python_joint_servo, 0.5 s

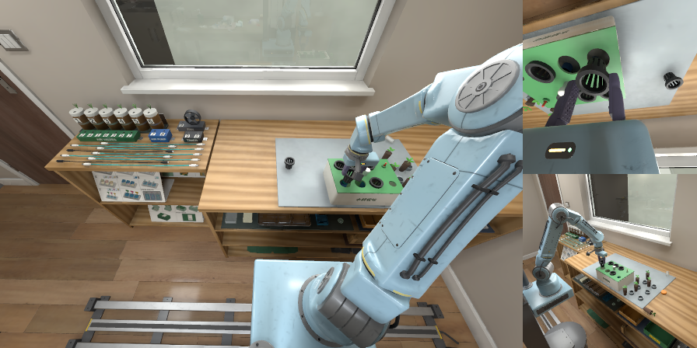R joints 39 24 29 120 -29 48 -13, 461 -112 173, -1 1 -100, -2 100 1, 46. Torso joints 496. Base. Camera 16 187 698, 63 2 -78, 3 -100 0
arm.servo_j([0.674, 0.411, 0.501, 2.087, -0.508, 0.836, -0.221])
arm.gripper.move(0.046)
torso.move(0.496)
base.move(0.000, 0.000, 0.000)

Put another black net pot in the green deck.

arm.servo_j([0.633, 0.474, 0.458, 2.120, -0.532, 0.728, -0.140])
arm.gripper.move(0.041)
